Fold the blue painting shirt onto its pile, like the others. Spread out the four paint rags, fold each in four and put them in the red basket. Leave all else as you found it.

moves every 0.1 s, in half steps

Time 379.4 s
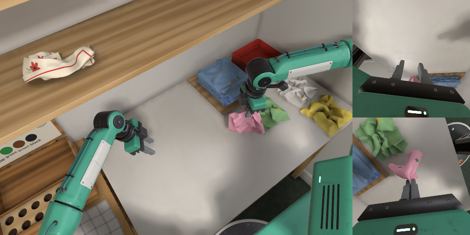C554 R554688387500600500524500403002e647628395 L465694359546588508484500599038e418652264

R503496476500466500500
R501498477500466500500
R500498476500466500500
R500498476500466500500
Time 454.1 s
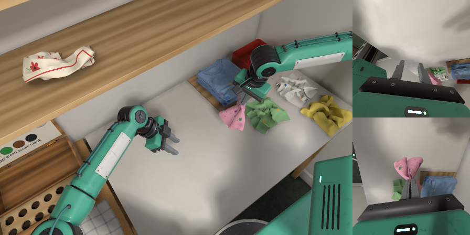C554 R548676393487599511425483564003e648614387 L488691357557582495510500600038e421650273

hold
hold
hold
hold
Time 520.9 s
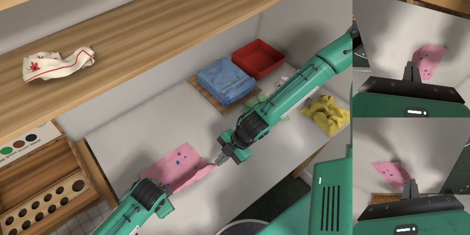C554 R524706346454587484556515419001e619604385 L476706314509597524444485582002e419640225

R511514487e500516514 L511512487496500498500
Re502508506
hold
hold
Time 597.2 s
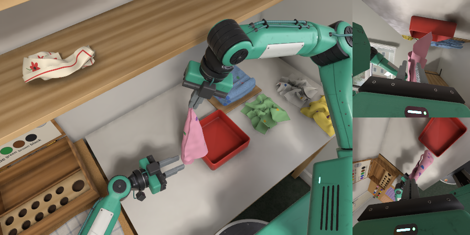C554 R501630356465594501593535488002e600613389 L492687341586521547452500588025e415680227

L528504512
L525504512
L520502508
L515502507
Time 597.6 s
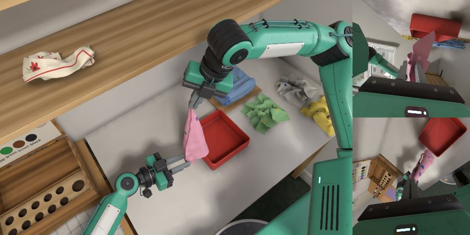C554 R501631356465594501593535488002e600613389 L497688343586521547452500588022e415681231

L508502501
L504502499
hold
hold
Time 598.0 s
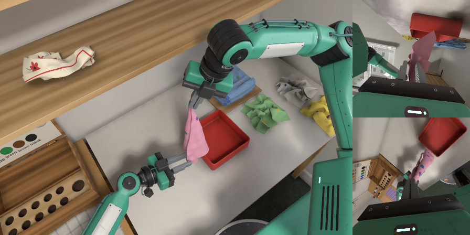C554 R501630356465594501593535488002e600613389 L498688344586521547452500588022e415682232

hold
hold
hold
hold
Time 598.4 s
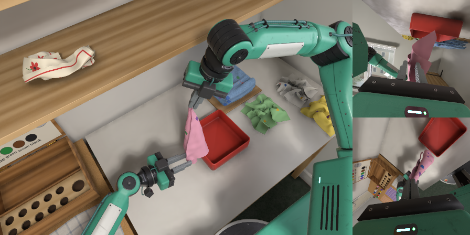C554 R501630356465594501593535488002e600613389 L498688344586521547452500588022e415682232

hold
hold
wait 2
L503500498
L504500495500500500503
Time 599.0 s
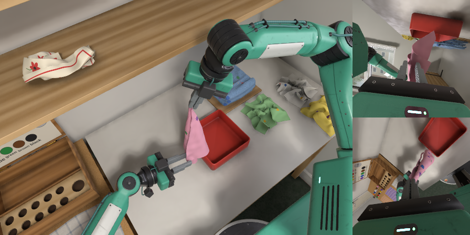C554 R501630356465594501593535488002e600613389 L498688343586521547452500588022e415682232

L506500491500500500503
L507500490
L509498489
L509498489
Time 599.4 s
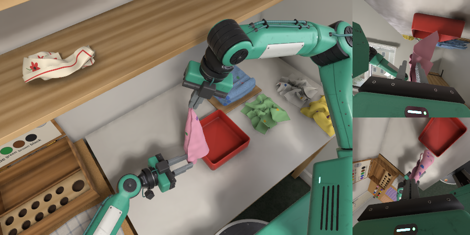C554 R501630356465594501593535488002e600613389 L499687341586520547452500588025e415681230

L511500487
L512502486501500502503
L512502489
L512502489
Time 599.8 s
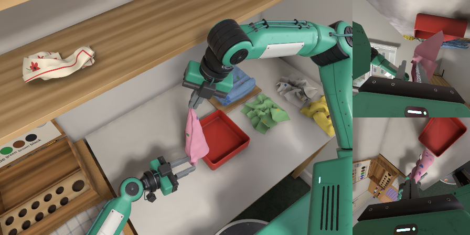C554 R501630356465594501593535488002e600613389 L501687339586521547452499588028e415681229

L514502492
L514502495
L513502501
L514502502
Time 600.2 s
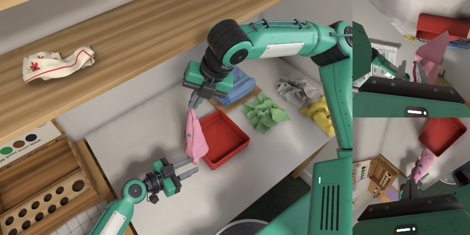C554 R501630356465594501593535488002e600613389 L503687338586521547452499588028e415681229

L513504501
L510504500
L506502501
hold
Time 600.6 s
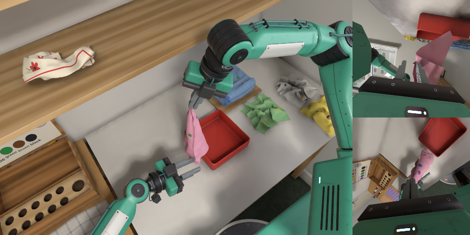C554 R501630356465594501593535488002e600613389 L505688339586521547452499588028e415681230

hold
hold
hold
hold
hold
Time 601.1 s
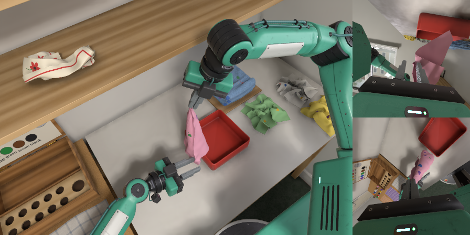C554 R501630356465594501593535488002e600613389 L504688339586521547452499588028e415681230

hold
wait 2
L499500496
R504500499501502502500 L494498495
R504500499501504502500 L487496489
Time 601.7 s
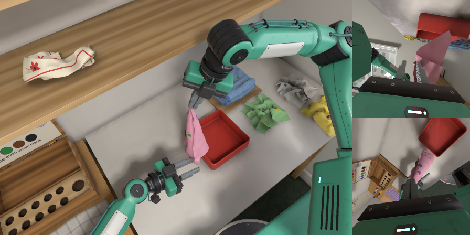C554 R501630356465594501593535488002e601613389 L504688338586521547452499588028e415681229

R504500499500506500500 L481494487
R503502498500506500500 L477494485
R503502498500506500500 L475496486499500498503
R504502499497506500500 L476496487500500500503
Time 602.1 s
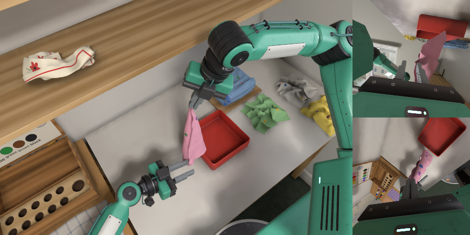C554 R501630355465594503592535483002e601612389 L498686335586521547452499588028e416680223

R504500499496506501500 L476498487
R502500499491506501500 L475498488
R503500498484508502500e503504505 L475498488
R503502498482508503500 L475500488
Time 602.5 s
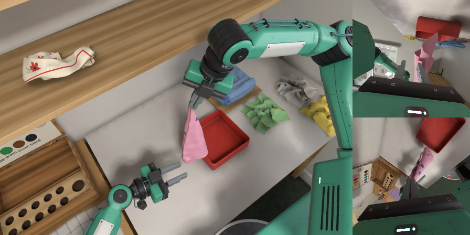C554 R501630355465594500591534478002e601613389 L493685333586521547452499588031e417679218

R504502499482508503500 L473500490
R504502499484508502500 L473500492
R503502498484508502500 L474500494
R503502498482508503500 L472500495
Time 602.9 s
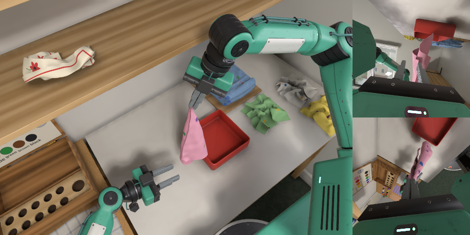C554 R501631355463592489589532467002e603616392 L486685331586521547452499588031e418678215

R504502499481508501500 L470500496500500500503
R504502502483508500500 L472500495
R506502501484508502500 L470500496
R506502501484508502500 L472500498
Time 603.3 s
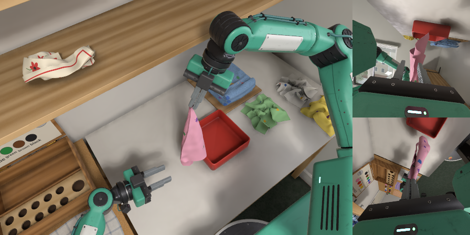C554 R501631355462590481587528458002e604619394 L480685330586521547452499588034e419678212

R506502501485508503500 L474500498
R504500502488506501500 L482500498
R503500500491504501500 L487500499
hold
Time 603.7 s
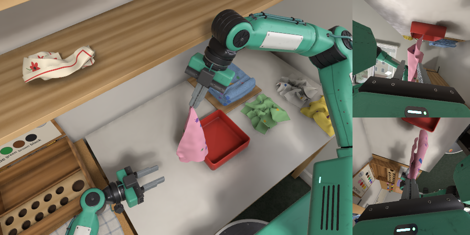C554 R502631356459587474584524451002e605622396 L474685330586521547452499588034e419677212

L500502500
R504502499
hold
hold
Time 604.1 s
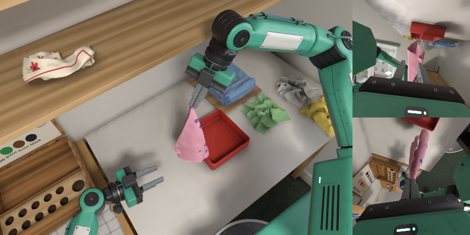C554 R502631356459587473584524451002e606622396 L474685330586521547452499588034e419678212

hold
hold
hold
hold
